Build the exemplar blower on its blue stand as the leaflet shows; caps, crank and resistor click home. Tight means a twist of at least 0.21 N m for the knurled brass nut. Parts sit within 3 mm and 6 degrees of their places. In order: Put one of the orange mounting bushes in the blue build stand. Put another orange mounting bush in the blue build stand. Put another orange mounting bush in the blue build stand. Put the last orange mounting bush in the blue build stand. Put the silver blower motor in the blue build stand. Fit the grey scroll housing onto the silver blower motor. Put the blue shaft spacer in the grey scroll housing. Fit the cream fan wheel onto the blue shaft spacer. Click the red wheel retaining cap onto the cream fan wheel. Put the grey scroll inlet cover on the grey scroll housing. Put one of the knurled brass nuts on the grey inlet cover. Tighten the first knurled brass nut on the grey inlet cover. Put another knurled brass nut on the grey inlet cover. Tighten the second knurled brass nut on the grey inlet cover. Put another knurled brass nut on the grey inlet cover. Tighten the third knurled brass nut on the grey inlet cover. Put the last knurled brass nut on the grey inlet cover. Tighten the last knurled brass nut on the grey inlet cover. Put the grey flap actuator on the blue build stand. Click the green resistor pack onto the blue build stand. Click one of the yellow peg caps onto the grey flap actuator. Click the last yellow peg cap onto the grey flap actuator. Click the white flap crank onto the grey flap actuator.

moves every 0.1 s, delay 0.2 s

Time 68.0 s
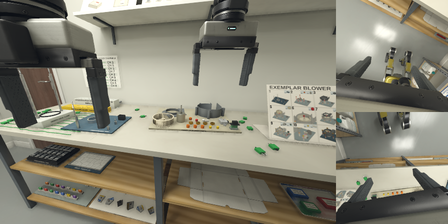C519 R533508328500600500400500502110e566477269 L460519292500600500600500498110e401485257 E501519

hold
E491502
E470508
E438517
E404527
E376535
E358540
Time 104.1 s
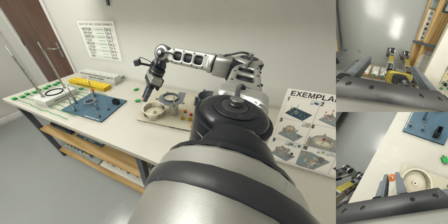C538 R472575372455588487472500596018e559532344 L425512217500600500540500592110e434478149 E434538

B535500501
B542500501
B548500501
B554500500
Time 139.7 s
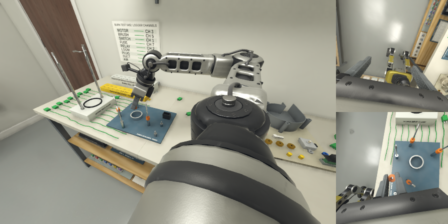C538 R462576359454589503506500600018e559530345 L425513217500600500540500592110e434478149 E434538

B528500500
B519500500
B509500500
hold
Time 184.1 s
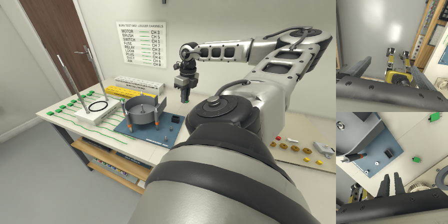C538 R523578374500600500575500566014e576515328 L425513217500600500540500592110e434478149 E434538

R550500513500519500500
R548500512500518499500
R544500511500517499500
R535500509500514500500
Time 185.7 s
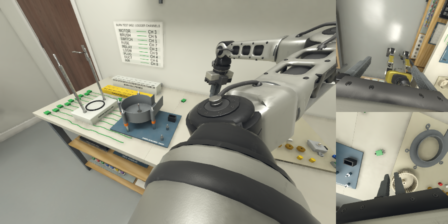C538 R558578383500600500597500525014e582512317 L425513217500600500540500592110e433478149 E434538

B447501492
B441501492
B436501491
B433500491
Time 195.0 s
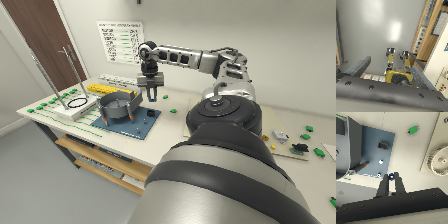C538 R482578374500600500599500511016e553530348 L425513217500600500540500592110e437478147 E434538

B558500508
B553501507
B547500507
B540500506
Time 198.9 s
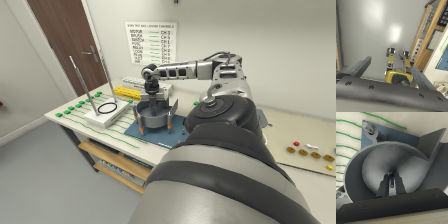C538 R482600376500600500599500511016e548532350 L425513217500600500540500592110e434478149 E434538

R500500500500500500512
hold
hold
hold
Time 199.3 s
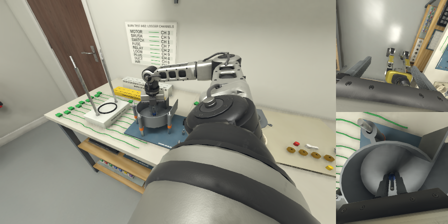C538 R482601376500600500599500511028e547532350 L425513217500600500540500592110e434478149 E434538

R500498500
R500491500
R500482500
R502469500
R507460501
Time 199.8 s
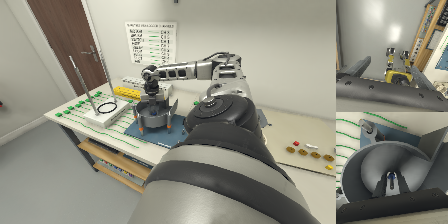C538 R482600376500600500599500511028e548532350 L425513217500600500540500592110e434478149 E434538

R520464503
R535475505
R544484506
R546490506499499500500e532486479
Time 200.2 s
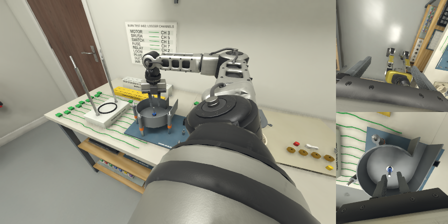C538 R486585377500600500599500511028e552529348 L425513217500600500540500592110e434478149 E434538

R544493505e526490481
R539493505500499500500
R530495504
R521497503
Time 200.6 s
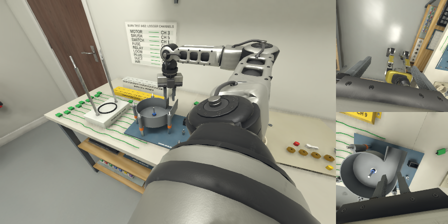C538 R504580379500600500599500512028e565523340 L425513217500600500540500592110e434478149 E434538

R510498502
R503499501
hold
hold
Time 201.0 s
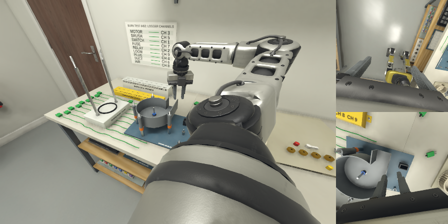C538 R514578381499600500599501512028e570520335 L425513217500600500540500592110e434478149 E434538

B497500500
B490500500
B479500499
B468500499
B458500499
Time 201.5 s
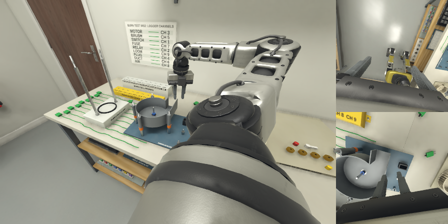C538 R514578381500600500599500512028e570520335 L425513217500600500540500592110e434478149 E434538

B449500499
B442500498
B437500498
B434500498
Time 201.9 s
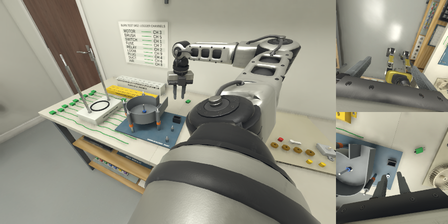C538 R514578381500600500599500512028e570520335 L425513217500600500540500592110e434478149 E434538

B432500498
B432500498
B434500498
B438500499
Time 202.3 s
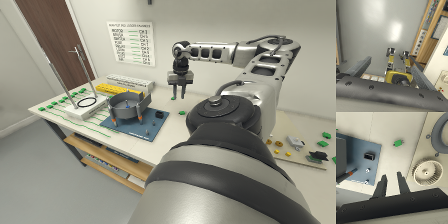C538 R514578381500600500599500512028e573520334 L425513217500600500540500592110e437478147 E434538

B444500499
B452500499
B460500498
B470500499
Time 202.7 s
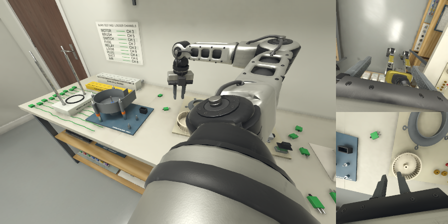C538 R514578381499600500599501512028e569520336 L425513217500600500540500592110e434478149 E434538

B481500499
B492500500
hold
hold
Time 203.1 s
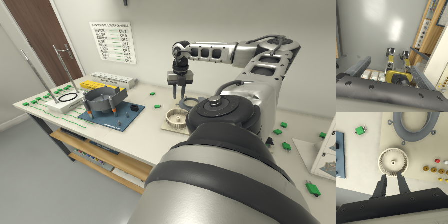C538 R514578381499600500599501512028e569520336 L425513217500600500540500592110e433478149 E434538

hold
hold
R501522500500500500514
R501543501
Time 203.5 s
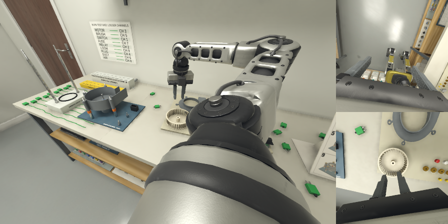C538 R514578381500600500599500512028e570520335 L425513217500600500540500592110e434478149 E434538

R501549501
R501543500
R500533500
R500523500
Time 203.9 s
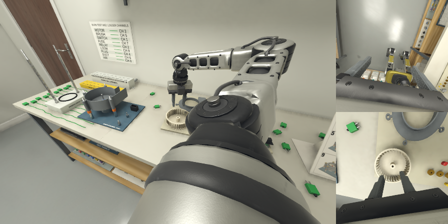C538 R514592381500600500599500512042e568520337 L425513217500600500540500592110e434478149 E434538

R500512500
hold
hold
hold
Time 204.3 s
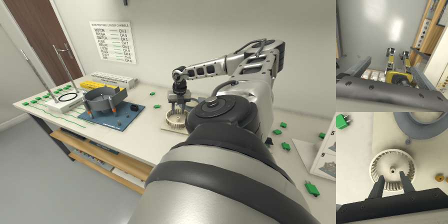C538 R514603381500600500599500512042e566521339 L425513217500600500540500592110e434478149 E434538

R501517500
R502533500
R502533500
R501522500e495509505
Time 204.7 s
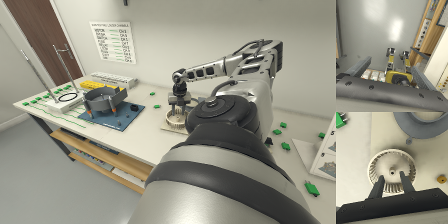C538 R515608381500600500599500512042e566522339 L425513217500600500540500592110e434478149 E434538

R501510499e497506503
R500503500
R500500500
hold
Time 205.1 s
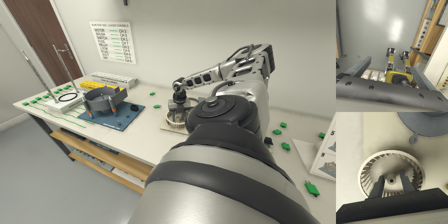C538 R515616381500600500599500512042e563524341 L425513217500600500540500592110e434478149 E434538

R500500500500500500460
R500500500500500500460
R500500500500500499479
hold
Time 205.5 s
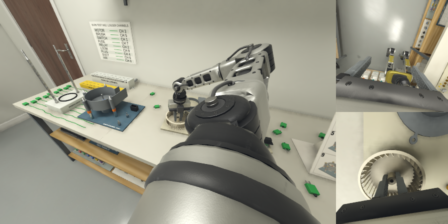C538 R515616381499600500599501512020e563524341 L425513217500600500540500592110e434478149 E434538

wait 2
R500498500
R499484500500500500500
R496468500
R483460499
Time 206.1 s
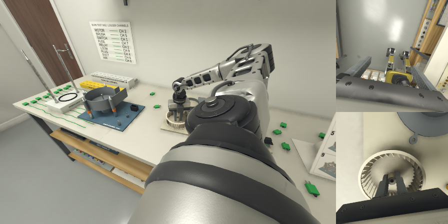C538 R515615381500600500599500512020e563524341 L425513217500600500540500592110e434478149 E434538

R468461498
R459464498
R457466498
R456467498500501500500
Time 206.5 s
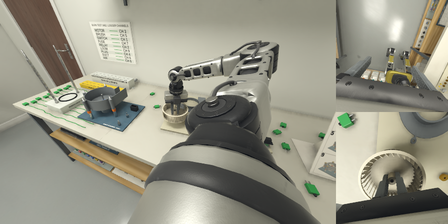C538 R508601381500600500599500512020e564523341 L425513217500600500540500592110e434478149 E434538

R456468499
R458469499
R463472498
R471478498
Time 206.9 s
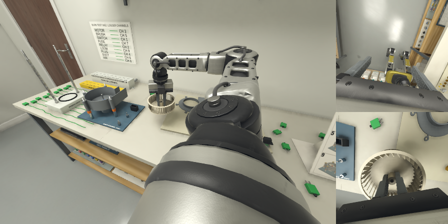C538 R489586380500600500599500511020e554528347 L425513217500600500540500592110e434478149 E434538

R479484499500501500500
R489491500
hold
R500500500
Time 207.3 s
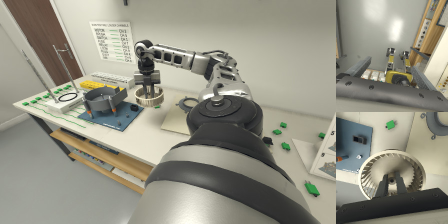C538 R478577379500600500599500511020e542533352 L425513217500600500540500592110e434478149 E434538

hold
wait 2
B503500500
B511500500
B522500501
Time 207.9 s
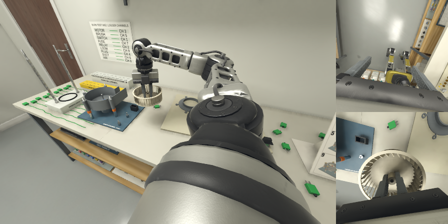C538 R476576379500600500599500510020e541533352 L425513217500600500540500592110e434478149 E434538

B534500501
B545500502
B553500502
B560500502
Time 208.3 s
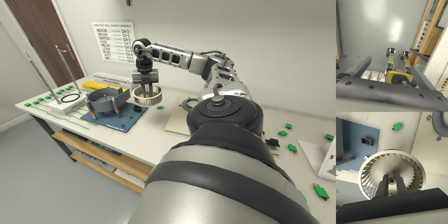C538 R476576379500600500599500510020e541533352 L425513217500600500540500592110e433478149 E434538

B564500502
B567500502
B567500502
B566500502
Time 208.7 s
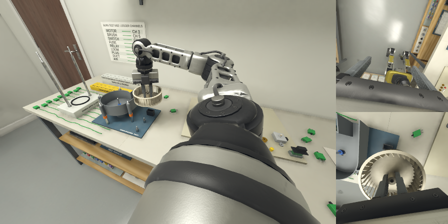C538 R476576379500600500599500510020e541533352 L425513217500600500540500592110e434478149 E434538

B561500502
B555500502
B547500502
B538501501
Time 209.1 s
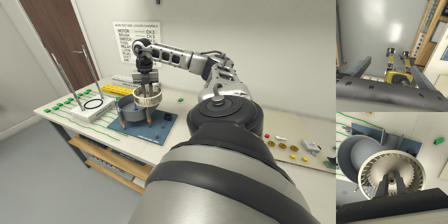C538 R476576379500600500599500510020e539533353 L425513217500600500540500592110e431478150 E434538

B528501501
B516500501
hold
hold
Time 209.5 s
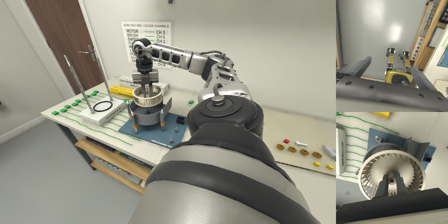C538 R476576379501600500599499510020e540533352 L425513217500600500540500592110e433478149 E434538

hold
hold
hold
hold
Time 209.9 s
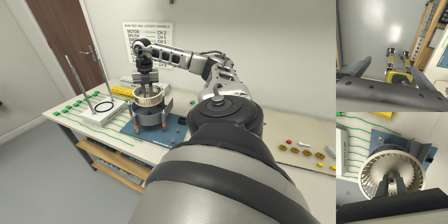C538 R476576379500600500599500510020e541533352 L425513217500600500540500592110e434478149 E434538

hold
hold
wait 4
R500511500
R499522500500500501500
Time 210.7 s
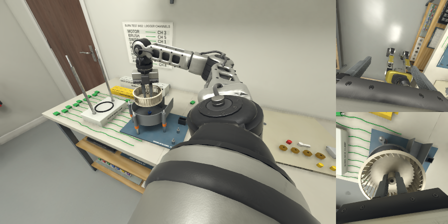C538 R476576379500600500599500510020e541533352 L425513217500600500540500592110e434478149 E434538

R499524501
R499518501
R499512500
R500507500
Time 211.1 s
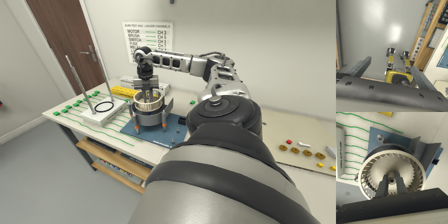C538 R475584379500600500599500510020e542533352 L425513217500600500540500592110e434478149 E434538

R500504500
R500506500
R500515500
R500523500
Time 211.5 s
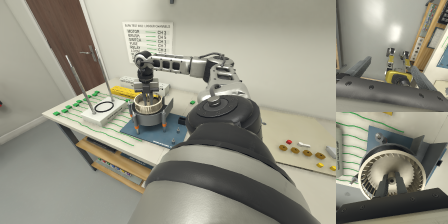C538 R475587379499600500599501510020e542534352 L425513217500600500540500592110e434478149 E434538

R500523500
R500517499
R500509499
hold
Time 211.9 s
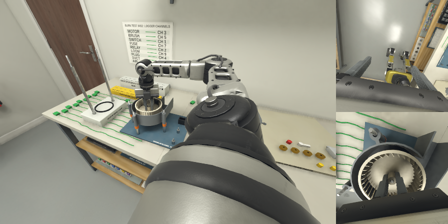C538 R475596379500600500599500510020e542535352 L425513217500600500540500592110e434478149 E434538

hold
hold
R500501500500500500512
hold
R500499500
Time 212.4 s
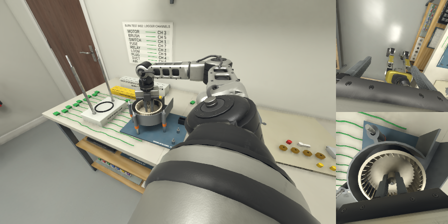C538 R475597379499600500599501510025e542535352 L425513217500600500540500592110e434478149 E434538

R500490500
R502480501
R515475504500497500500
R529475508500494500500
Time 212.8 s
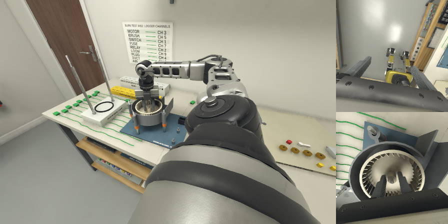C538 R475595379499600500599501510032e542535352 L425513217500600500540500592110e434478149 E434538

R541480512500492500500
R548486514500491500500
R550491514500490499500
R550492514500490499500
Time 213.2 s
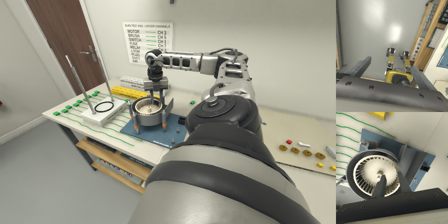C538 R486586382499600500598501518032e550530349 L425513217500600500540500592110e434478149 E434538

R550491514500490500500e525489483
R550491514500490500500
R547492513500490500500
R542493512500491499500
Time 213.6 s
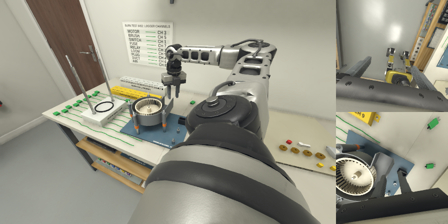C538 R510581389500600500594500533032e562523342 L425513217500600500540500592110e434478149 E434538

R533494510500493500500
R524495507500495500500
R513498504
hold
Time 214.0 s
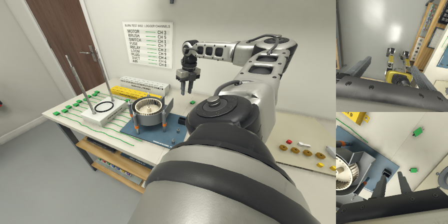C538 R526579394499600500590501544032e569520336 L425513217500600500540500592110e434478149 E434538

R500500500
hold
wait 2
B498500500
B492500500
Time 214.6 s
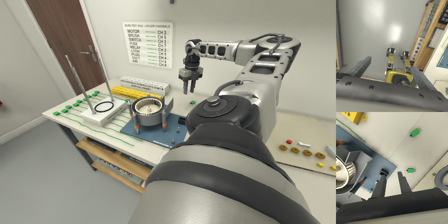C538 R528578394500600500589500545032e569519335 L425513217500600500540500592110e434478149 E434538

B483500499
B474500499
B466500499
B459500499
